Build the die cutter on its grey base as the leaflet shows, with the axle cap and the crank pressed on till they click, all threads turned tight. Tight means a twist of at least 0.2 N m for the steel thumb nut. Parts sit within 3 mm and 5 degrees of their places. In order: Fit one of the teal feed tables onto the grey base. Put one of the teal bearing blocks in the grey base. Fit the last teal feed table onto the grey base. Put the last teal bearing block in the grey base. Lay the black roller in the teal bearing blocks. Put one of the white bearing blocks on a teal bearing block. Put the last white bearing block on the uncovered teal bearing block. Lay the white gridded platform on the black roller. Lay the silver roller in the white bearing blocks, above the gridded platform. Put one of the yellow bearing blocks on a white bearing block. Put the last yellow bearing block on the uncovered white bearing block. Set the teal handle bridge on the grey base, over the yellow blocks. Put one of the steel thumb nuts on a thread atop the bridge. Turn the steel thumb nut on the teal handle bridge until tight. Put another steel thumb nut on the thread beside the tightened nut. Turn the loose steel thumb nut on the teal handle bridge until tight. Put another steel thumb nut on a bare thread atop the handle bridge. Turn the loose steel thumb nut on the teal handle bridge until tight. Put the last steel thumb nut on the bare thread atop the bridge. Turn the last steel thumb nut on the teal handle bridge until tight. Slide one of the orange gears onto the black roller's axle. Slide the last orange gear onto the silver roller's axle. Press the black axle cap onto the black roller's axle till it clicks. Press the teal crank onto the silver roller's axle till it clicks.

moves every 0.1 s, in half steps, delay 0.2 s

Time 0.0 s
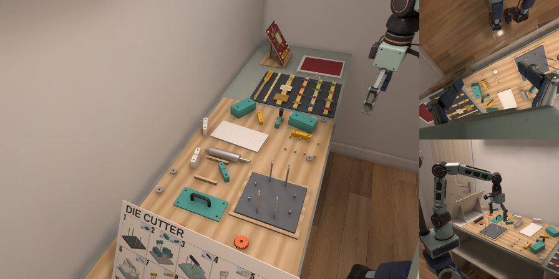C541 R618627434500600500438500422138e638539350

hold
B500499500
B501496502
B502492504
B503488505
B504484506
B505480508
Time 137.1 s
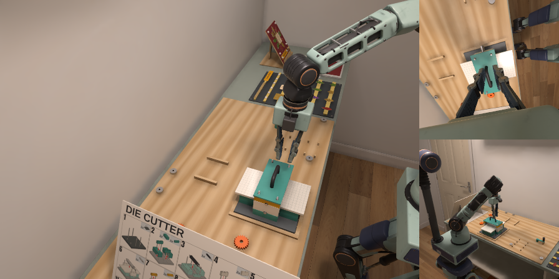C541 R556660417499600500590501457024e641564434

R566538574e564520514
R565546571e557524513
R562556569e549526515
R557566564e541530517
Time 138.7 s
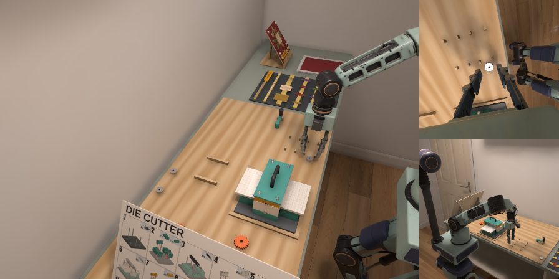C541 R589693453500600500590500457044e666581444

R499538502
R500530500
R500518500502500501500
R500510500
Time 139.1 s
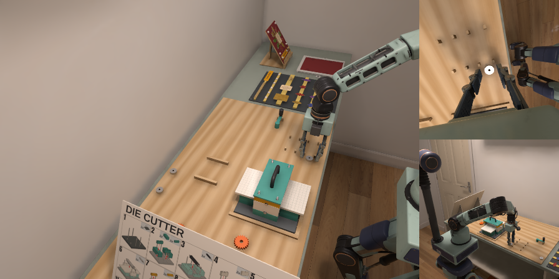C541 R589700453500600500590500457044e664584446

hold
hold
R500500500500500500460
R500500500500500500460
R500500500500500500460
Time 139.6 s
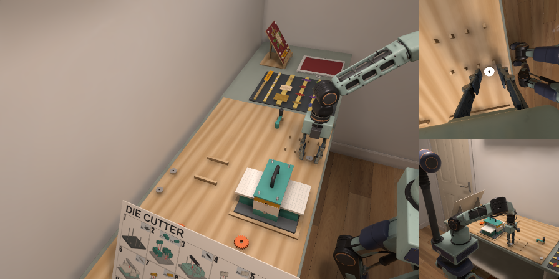C541 R589702453500600500590501457044e663584447

R502500501500500500464
hold
hold
hold
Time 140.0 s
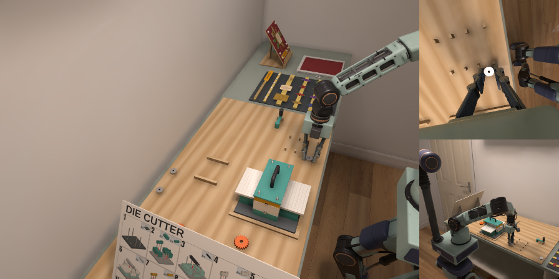C541 R590702453499600500590501457025e663584447

hold
R498472499e509492493
R498444496e513476482
R485428482e503464476
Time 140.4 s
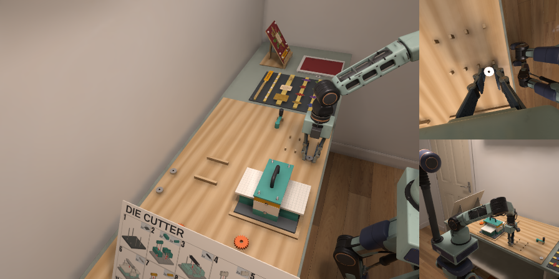C541 R589699453499600501590501457025e664583446

R469426466e488460477
R456434449e471464483
R446444438e459468487
R444450434e453472489
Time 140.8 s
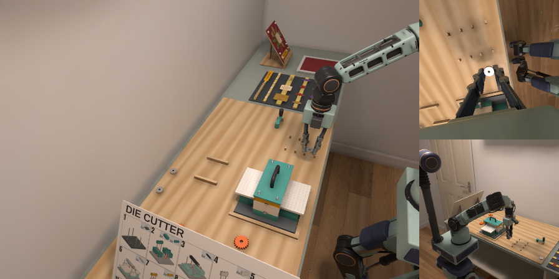C541 R583684446499600501590501457025e662575441

R442452433e452476488
R442454433e450478487
R442454433e448478486
R444454434e448480486
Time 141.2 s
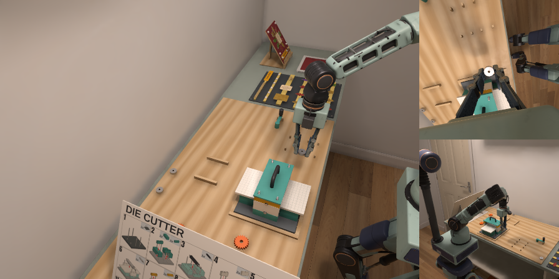C541 R571673432500600501590501457025e651569438

R450460443e453484486
R464484458e462494494
R483510478
R494520494
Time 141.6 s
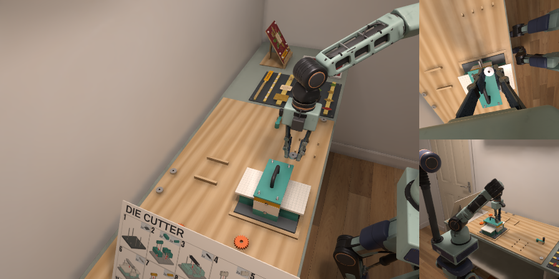C541 R560665419500600501590501457025e641565435

R498514499
R500506500
R500502500
hold
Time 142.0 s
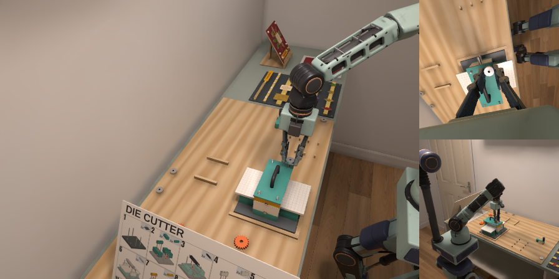C541 R559669419499600500590501457025e639566436

hold
R499504502
R501508503
R500510500
R500508500
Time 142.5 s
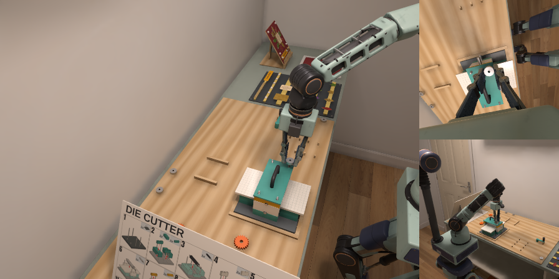C541 R559670419499600500590501457025e639567436

R500508500
R500510500
R500512500
R500512500
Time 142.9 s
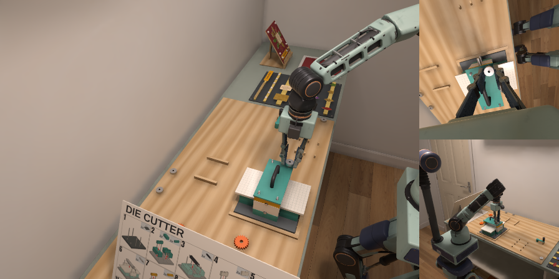C541 R559671419499600500590501457025e638567437

R500508500
hold
hold
R500504500500542500500
R500504500500584500500e490470469
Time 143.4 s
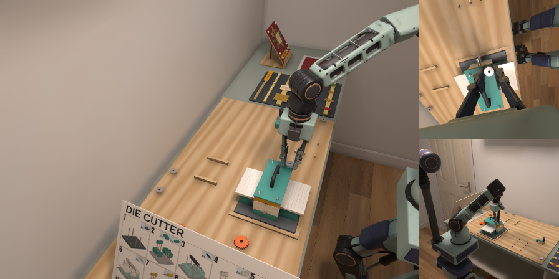C541 R559673419499600500590501457025e638567437

R500504500500602500500
R500504500500602500500
R500504500500602500500e483466458
R500504500500604500500
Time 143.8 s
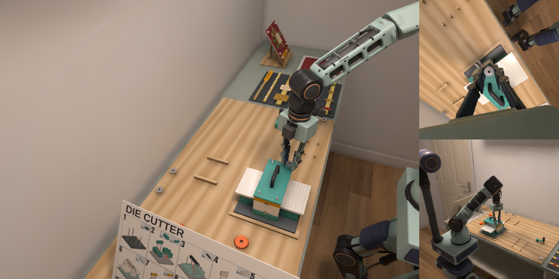C541 R559673419499600500551501414025e635560429

R500504500500604500500
R501504498500604500500e480474458
R501504498498602499500
R501504498498602499500
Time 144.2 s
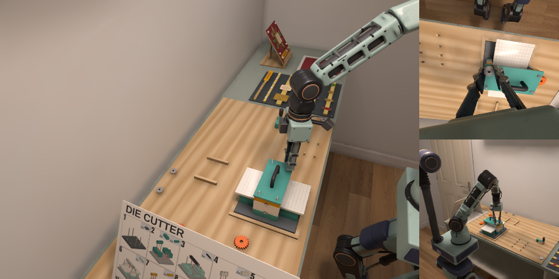C541 R559673419499600501477501403025e632553419

R499504497500602500500
R499504497500602500500e484484465
R499504497500602500500
R499504497500604500500
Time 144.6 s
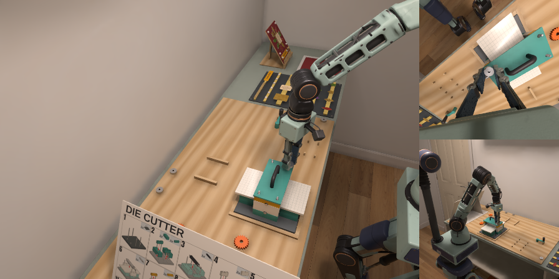C541 R559673419500600501416500445025e628549411

R499504497500602500500
R499504497500602500500e488494477
R499504497500602500500
R499504497499602502500
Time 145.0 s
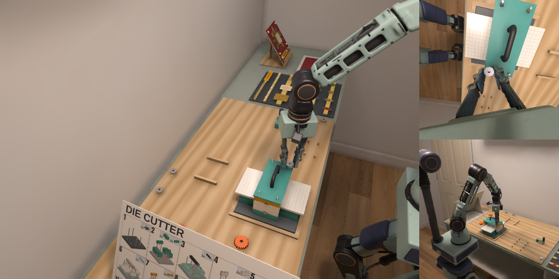C541 R559673419500600501402500519025e625546404

R499504497499604502500
R498504496500594500500
R497504498500560500500
hold
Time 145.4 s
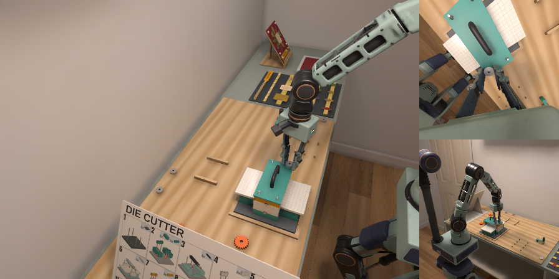C541 R559673419499600501441499581025e622545398

hold
hold
R497504498499500502510
R497504498499500502509
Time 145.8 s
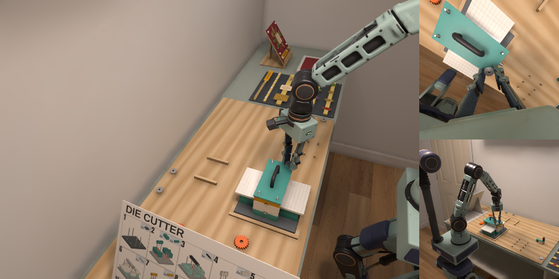C541 R559673419500600501457499590025e622545398

hold
hold
R503500499500476500500e505502512
R500500500501432498500
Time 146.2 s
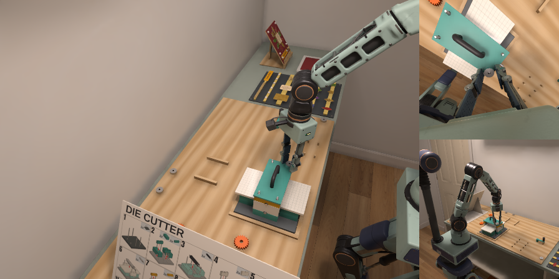C541 R559673419499600500457499590034e622545398

R500500500500402500500
R500500500500392500500
R502500501500392500500e515508530
R500500500500390500500
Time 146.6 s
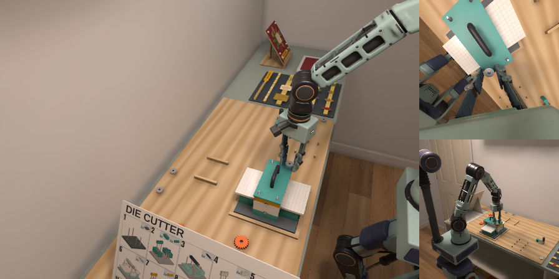C541 R559673419499600500417499555034e624546402

R499500502500390500500
R500500500500390500500e515514537
R500500500500390500500
R500500500500390500500e518520541
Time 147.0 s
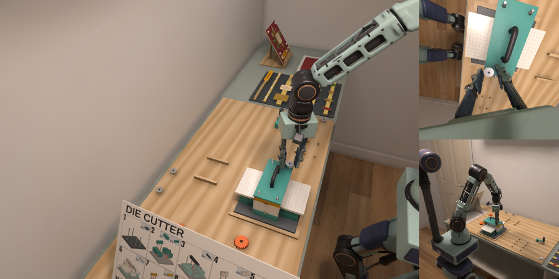C541 R559673419500600500403500475034e627548409

R501502498500392500500
R500500500500392500500e518524545
R500500500500390500500
R499500502500390500500e517532550
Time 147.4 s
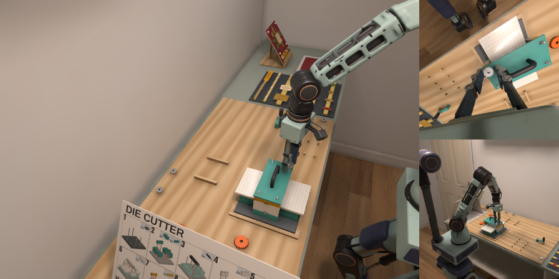C541 R559673419499600500452500412034e631552418

R500500500500392500500
R500500500500390500500e517540550
R500502500500390500500
R500502500500392500500e514544548
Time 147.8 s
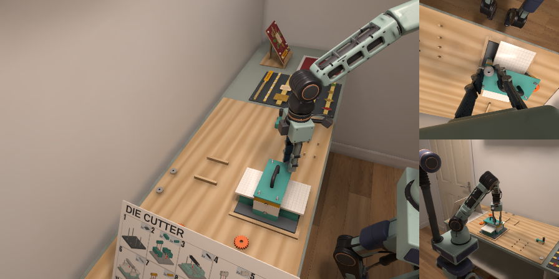C541 R559673419499600500533500406034e635560429

R500500500502390501500
R500500500502390501500
R500500500500390500500e508548542
R500500500501390498500
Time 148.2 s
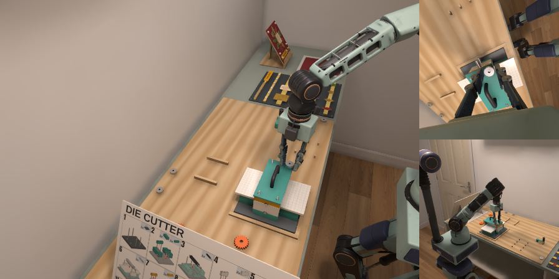C541 R559673419499600500592501461034e638569438

R500500500500390500500e505550535
R499500497500390500500
R500500500500392500500
R500502500500390500500e498548527
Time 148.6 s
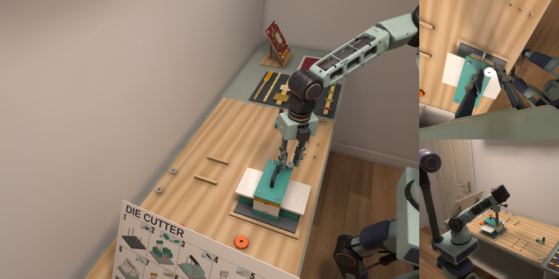C541 R559673419499600500591501541034e640580446

R500502500500390500500
R500500500502390501500e499542521
R500500500502414501500
R500500500500460500500
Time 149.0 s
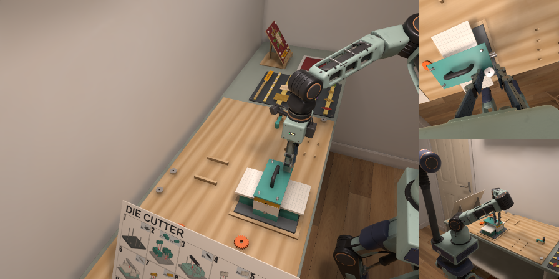C541 R559673419499600500531500595034e640589451

hold
R500500500
R500500500500500500466
hold
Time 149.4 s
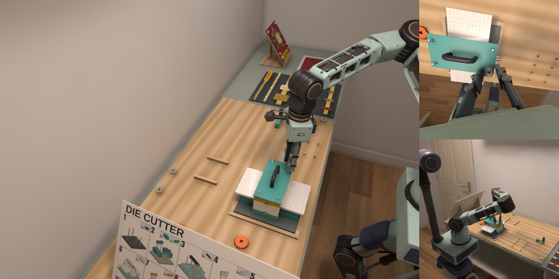C541 R559673419499600500503500600034e640591452

R500500500
hold
hold
hold
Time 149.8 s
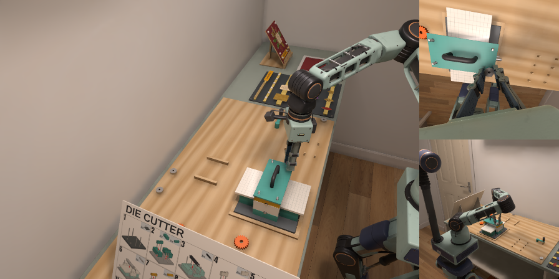C541 R559673419499600500503500600024e640591452

R500500500500526500500
R500500500500570500500e502476489
R500500500500598500500
R500500500500606500500e498462480
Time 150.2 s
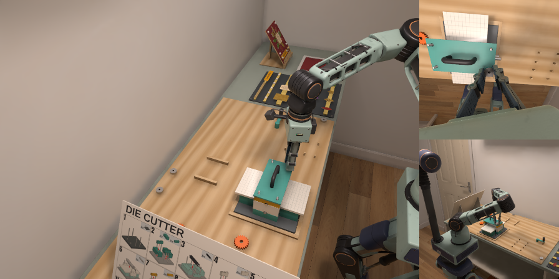C541 R559673419499600500527500596023e640589451

R500500500500608500500
R500500500498610499500
R501500498498608499500e494456471
R499502497500608500500
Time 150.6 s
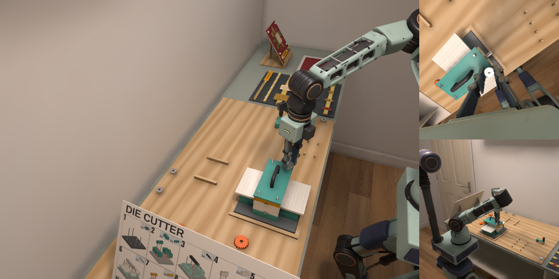C541 R559673419499600500589500546023e639579446

R499502497500608500500e492456467
R499502497500608500500
R499502497500610500500
R498502499500608500500e488460461
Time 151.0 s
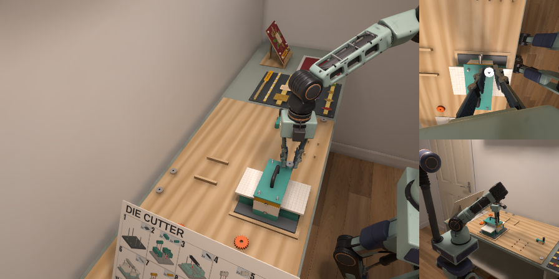C541 R559673419500600501594501467023e638569438

R498502499500606500500
R498502499499610502500
R498502499500608500500e484464456
R497502498500608500500
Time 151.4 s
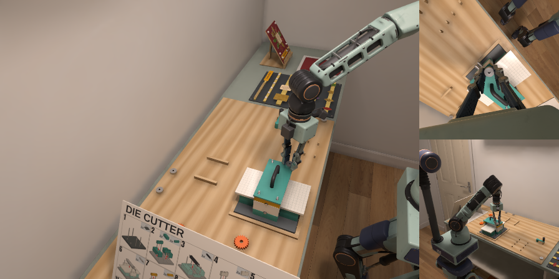C541 R559673419500600500540501408023e635559428

R498502499500608500500
R498502499500608500500e481472457
R498502499500608500500
R498502499500610500500
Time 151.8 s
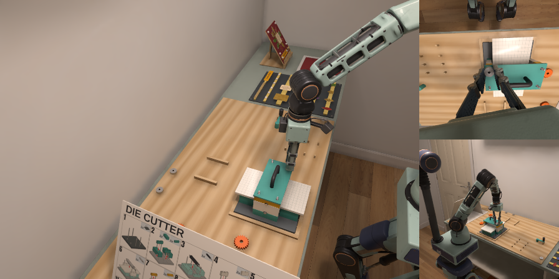C541 R559673419500600500460500408023e631553419

R498502499500608500500e485482463
R498502499500606500500
R498502499500608500500
R498502499500608500500e486488469
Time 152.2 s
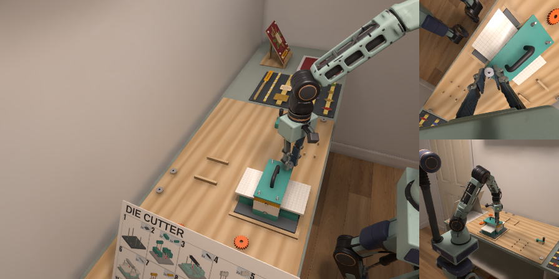C541 R559673419500600500406500467023e627548410

R498502499500608500500
R500502500500606500500
R500502500500608500500
R500502500500610500500e489494480
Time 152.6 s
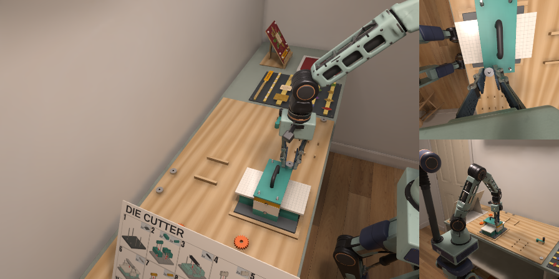C541 R559673419500600500411500546023e624546403

R500502500500610500500
R500502500500610500500
R500502500500584500500
R501502498500540500500
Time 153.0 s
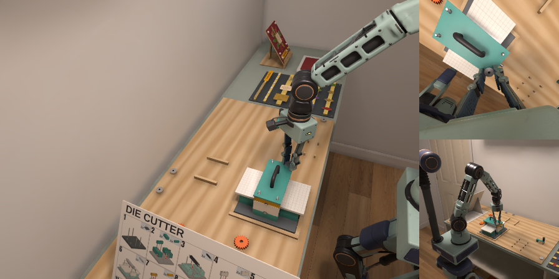C541 R559673419500600500474500596023e621545398

R501502498500510500500
hold
hold
R501502498500498500511
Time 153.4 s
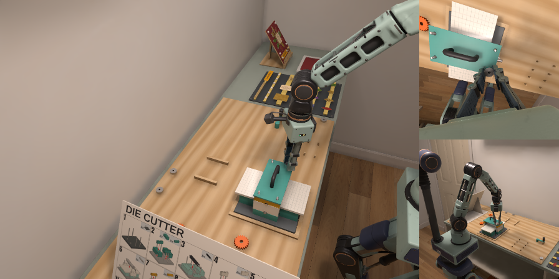C541 R559673419499600500492500600023e621544396

hold
hold
R499500502500500500500
R499500502500476500500e506502510
R500500500500434500500
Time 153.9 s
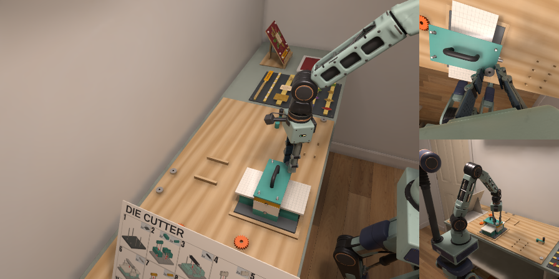C541 R559673419500600500491500600035e621544397

R500500500500406500500
R500500500500396500500
R500500500500396500500e513506526
R500500500500398500500
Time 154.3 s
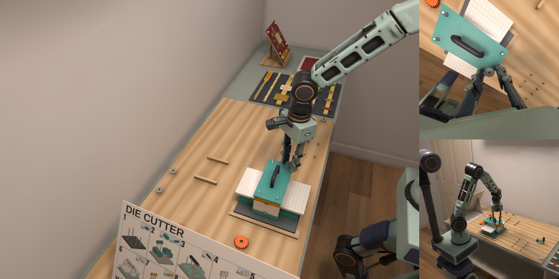C541 R559673419500600500443500582034e622545400

R500500500500396500500
R500500500500396500500e513510529
R500500500500396500500
R502500501500398500500
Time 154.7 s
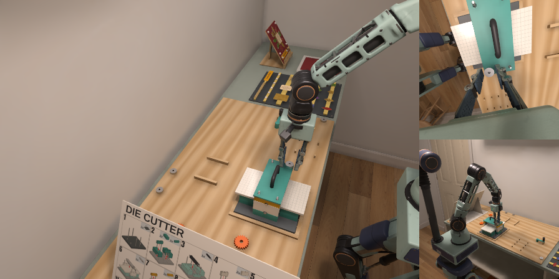C541 R559673419500600501402500518034e625547406

R500500500500396500500e518514536
R500500500500396500500
R499500502500396500500
R500500500500398500500e517522542
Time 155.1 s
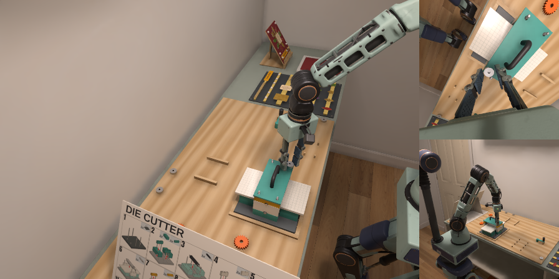C541 R559673419500600501418500443034e629550413

R500500500500396500500
R500500500500396500500
R500500500500396500500e516534547
R500500500500396500500
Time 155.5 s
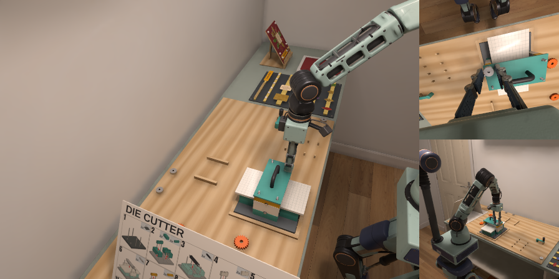C541 R559673419499600500482500402034e633555422

R502500501500398500500e515538549
R500500500500396500500
R500502500500396500500
R500502500501398498500e509544540
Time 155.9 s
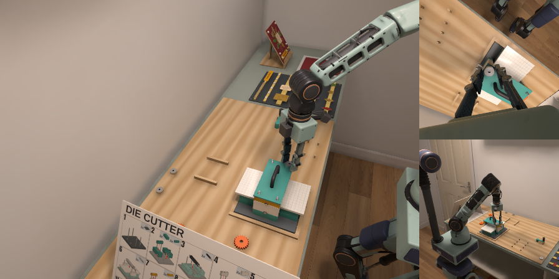C541 R559673419499600500557500418034e637563433

R500500500501396498500
R500500500500398500500
R500500500500398500500e509544536
R500500500500396500500
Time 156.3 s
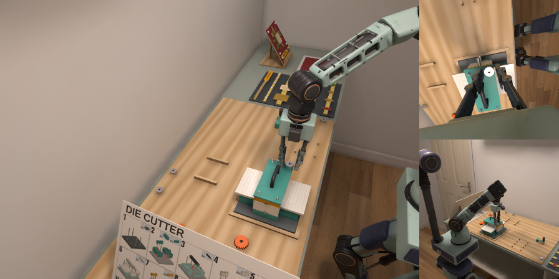C541 R559673419500600500598500482034e638572441

R500500500500396500500
R500500500500396500500e504542528
R500500500500420500500
R500500500500460500500
